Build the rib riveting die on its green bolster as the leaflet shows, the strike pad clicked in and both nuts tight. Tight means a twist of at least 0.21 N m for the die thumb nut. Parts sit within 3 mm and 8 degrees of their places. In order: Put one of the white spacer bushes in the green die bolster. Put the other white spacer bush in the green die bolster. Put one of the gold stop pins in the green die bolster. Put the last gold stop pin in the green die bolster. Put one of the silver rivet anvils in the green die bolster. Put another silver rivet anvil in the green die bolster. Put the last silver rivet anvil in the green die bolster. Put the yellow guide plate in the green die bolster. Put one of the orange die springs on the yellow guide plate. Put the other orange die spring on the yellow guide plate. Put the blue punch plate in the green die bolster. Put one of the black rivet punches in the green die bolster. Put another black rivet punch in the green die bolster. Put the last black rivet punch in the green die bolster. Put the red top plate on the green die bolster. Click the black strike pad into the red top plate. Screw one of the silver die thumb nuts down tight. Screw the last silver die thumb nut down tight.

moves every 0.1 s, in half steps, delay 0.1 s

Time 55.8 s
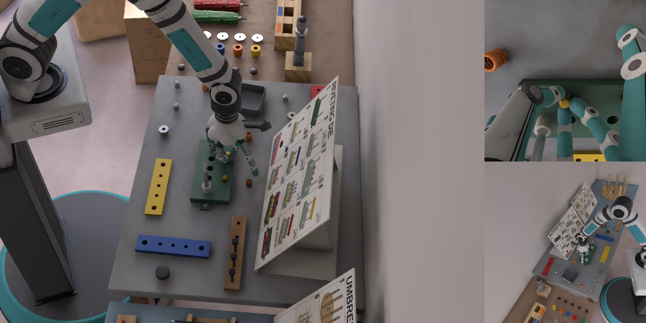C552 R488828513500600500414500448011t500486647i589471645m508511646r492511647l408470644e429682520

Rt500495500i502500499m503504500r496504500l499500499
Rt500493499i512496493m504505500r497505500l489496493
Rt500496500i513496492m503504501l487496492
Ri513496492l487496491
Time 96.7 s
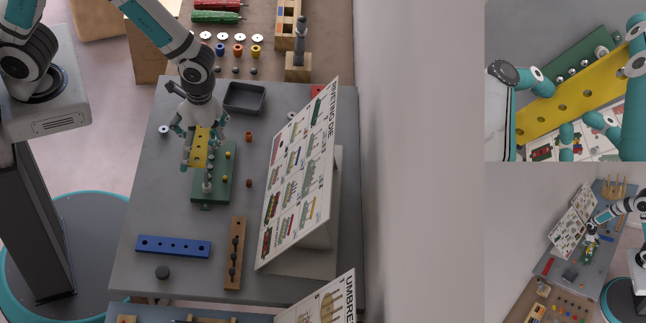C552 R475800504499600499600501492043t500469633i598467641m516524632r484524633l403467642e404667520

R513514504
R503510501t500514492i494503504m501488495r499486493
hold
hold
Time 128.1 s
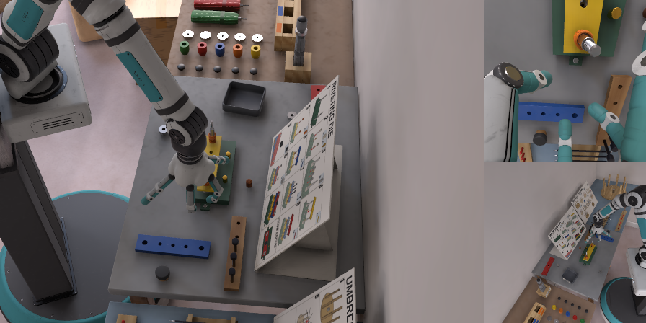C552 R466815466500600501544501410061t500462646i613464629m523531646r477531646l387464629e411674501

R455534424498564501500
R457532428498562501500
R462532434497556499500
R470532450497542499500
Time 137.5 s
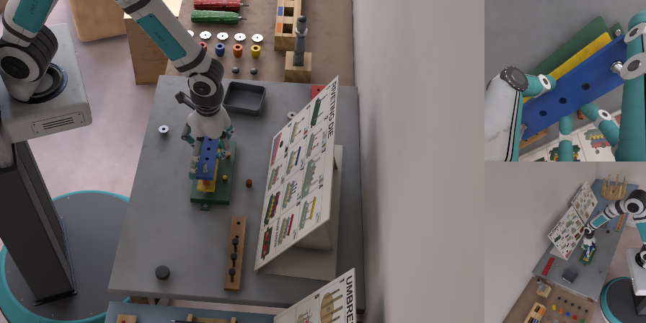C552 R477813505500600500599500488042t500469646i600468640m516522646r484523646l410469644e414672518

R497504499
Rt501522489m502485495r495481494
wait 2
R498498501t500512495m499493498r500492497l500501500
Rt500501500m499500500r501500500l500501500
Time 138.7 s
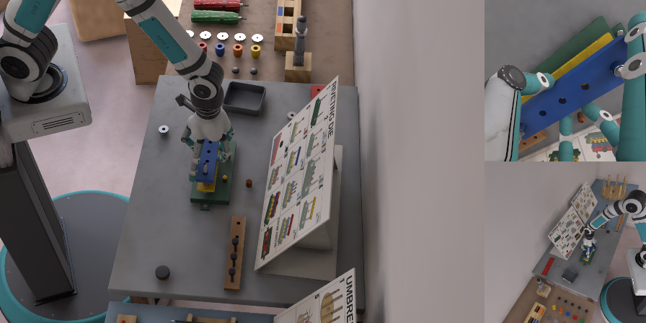C552 R477814505500600500599500488049t500465646i600468640m518525646r482526646l410468644e415672518

Rt500498500m502502500r498502500
Rt500501500i502499499l497500499
Ri507498495m501503500r499502500l490498494
Rt500501500i509497493l487497493
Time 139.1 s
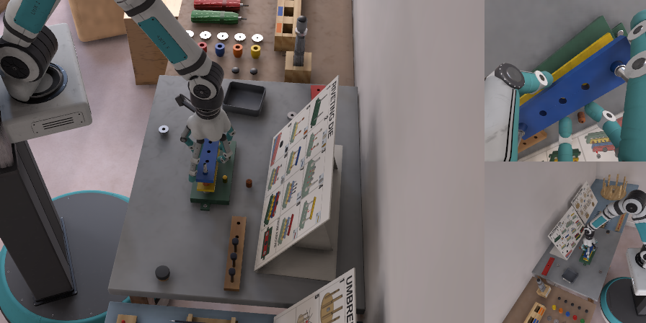C552 R477814505500600500599500488054t500464646i603467637m520527646r480528646l406468642e415672518

R497488499t500499500i506498495m501502500l488497492
R497468499i504498496m501501500r499501500l488497491
R497444499i504498496l491498493
R500420500
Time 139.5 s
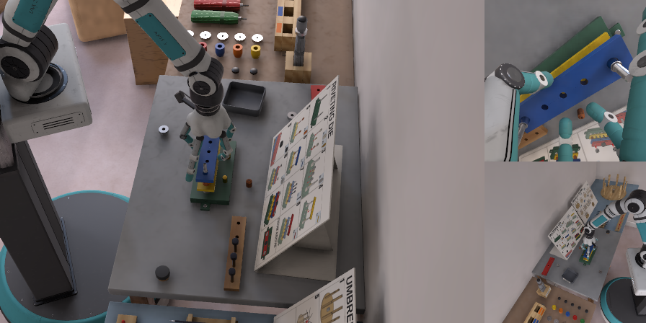C552 R477808505500600500599500488057t500463646i610464632m521529647r479530646l390464632e410670519

R502416490
R505430475l499500499
R511462450t500502500i501500499m498497500r502498500
R520498423t500506500m496494500r504495500
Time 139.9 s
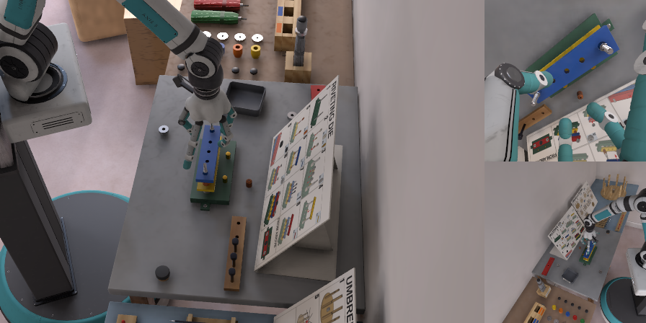C552 R479794499500600500599500488056t500464646i612463630m521529647r479529646l388464629e403666519

R524522405500498500500t500509500m494492500r505492500
R527532394t500511500m493491500r506491500
R527536390500498500500m497497500
R527538388t500505498i499501501m497495498r503496498l501500501
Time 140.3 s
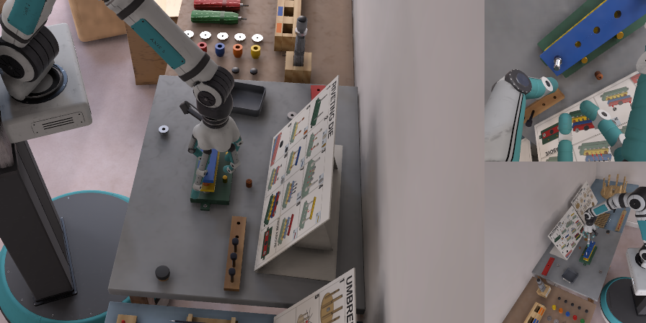C552 R485800477500600501599501490034t500475646i613463629m515521647r485521647l387464629e413673509

R527536388499498498500t500500501i501500500m499499500r500499500l500499500
R525536389t500502501m498497501r502498501l500499500
R524534396497498499500t500504499i499500501m498497499r502497499l501501501
R523532403t500514493i496501504m492490494r508489494l504502504
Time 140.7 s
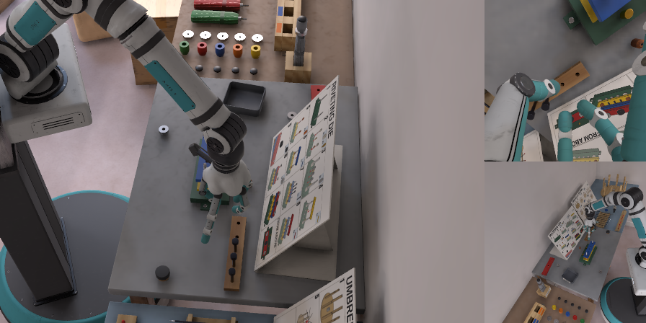C552 R490808454500600501600501491028t500478646i612464630m513518647r487518646l387463629e422683496

R517532427t500501500i500500499m499499500r501499500l500501500
R509534460t500502499i500500499m498497499r501498499l501500501
R503526487t500494504i502499498m503504503r497504503l498499498
R499510498i502499498
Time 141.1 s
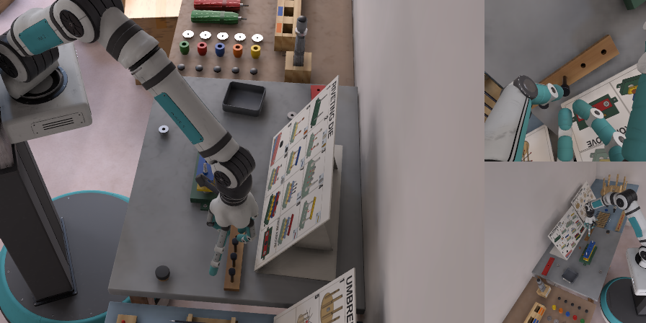C552 R493815443500600500600500491019t500482644i611464630m510514645r489515645l388464630e427691489

hold
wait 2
R498498501
R498504501
R498516501
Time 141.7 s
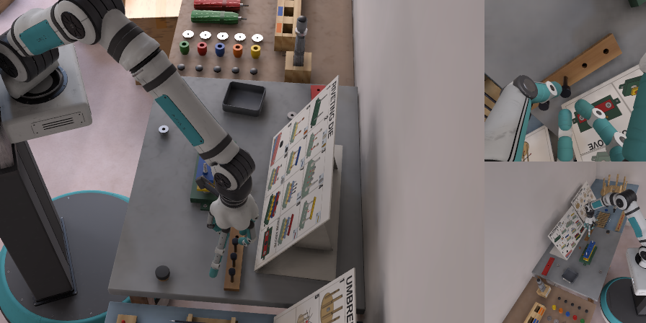C552 R493815443500600500600500491025t500479647i612463629m512517647r488517646l388464630e427691489

R498524501
R500524500
R498518501t500504500m498497500r502498500
R498508501t500505500m497496500r503497500
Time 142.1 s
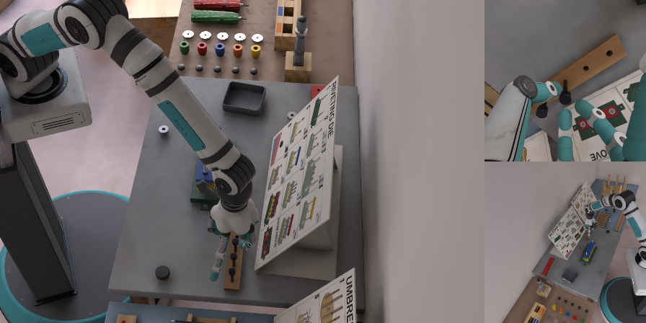C552 R494821443500600500600500491025t500479647i613463629m512517647r488517646l388464630e429694488

Rt500505500m497496500r503496500
Rt500505500m497496500r503496500
Rt500505500m497496500r503496500
Rt500505500m497495500r503496500
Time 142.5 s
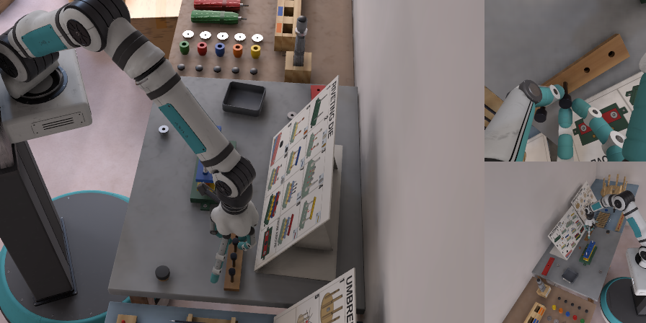C552 R494821443500600500600500491014t500485647i613463629m509513647r491513647l388464630e429694488

Rt500503498m498497498r501498499
Rt500507495i498501502m496494495r503495496l501500501
Rt500512492i496502504m494491493r506492493l504501504
Ri494502505r506492494l507502506
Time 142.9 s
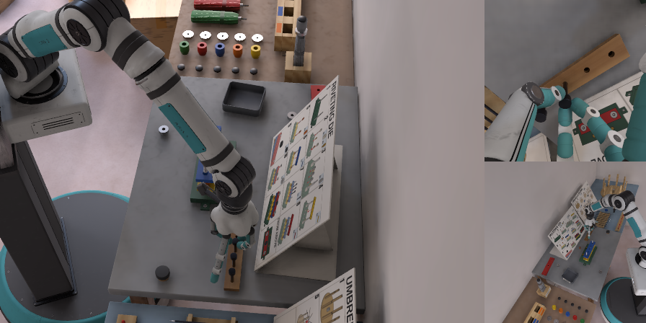C552 R494821443500600500600500491011t500487646i611464630m508511646r492511646l389464631e429694488

Rt500512493i494502505l507503506
Ri494502505l506502505
Ri494502505l506502505
Ri494502504
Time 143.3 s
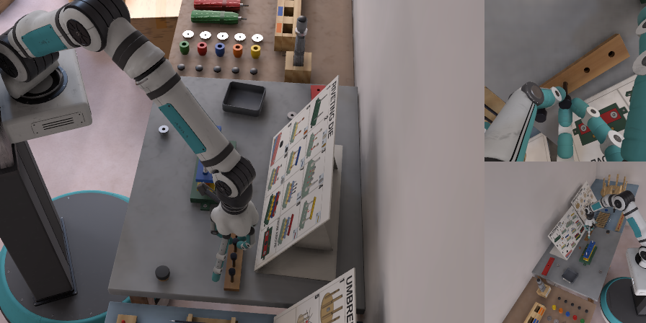C552 R494821443500600500600500491011t500487646i604466636m508511646r492511646l397467638e429694488

R498488501i494502504m494492494
R498470501i493502504
R496454509i493502504
R491448522i493502504
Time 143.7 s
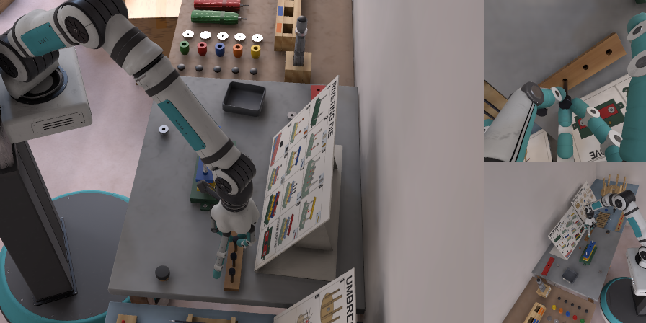C552 R494816443500600500600500491011t500487646i596469641m508511646r492511646l400467640e427691489

R486450547i494502503
R481456579
R475460602
R471462611
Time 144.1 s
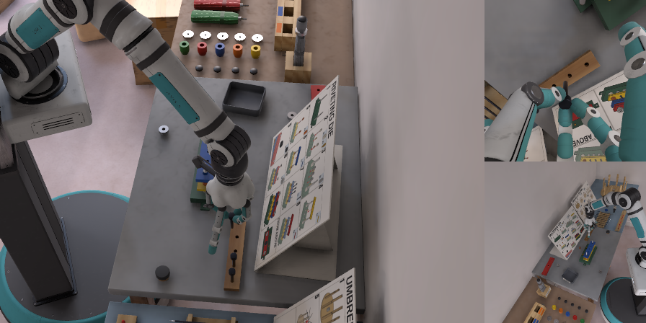C552 R490807459500600500600500491011t500487646i590471644m508511646r492511646l400467640e421681499

R470460614
R471460615
R471460615
R470462614
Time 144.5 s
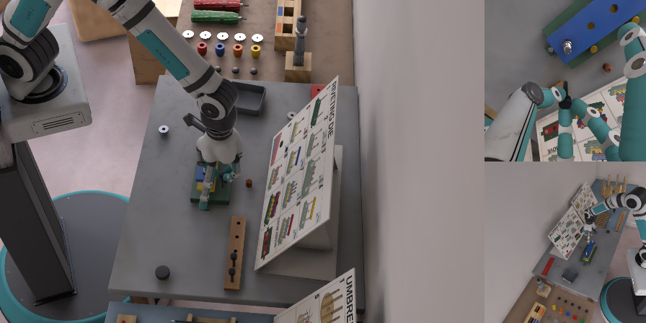C552 R484799483500600499600500491011t500487646i590471644m508511646r492511646l400467640e411671512

R472462613
R473462610
R476476595
R480500572
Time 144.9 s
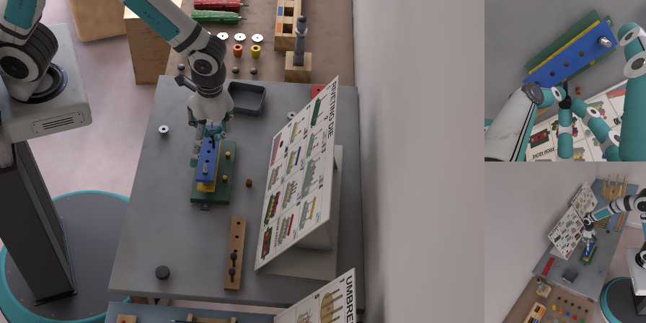C552 R478792506500600499600500491011t500487646i590471644m508511646r492511646l400467640e400665522

R488522547
R496532522
R499528507
hold
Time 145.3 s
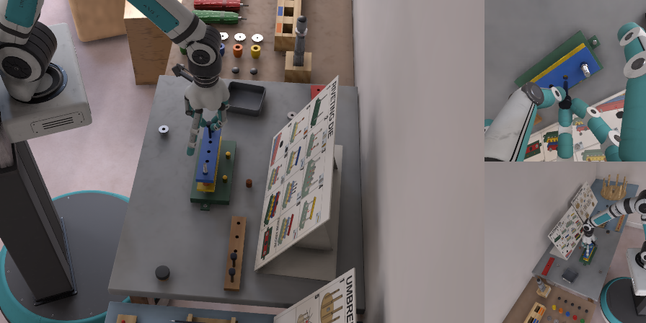C552 R477797513500600499600500491011t500487646i590471644m508511646r492511646l400467640e402666523

hold
hold
R497502499
R497504499
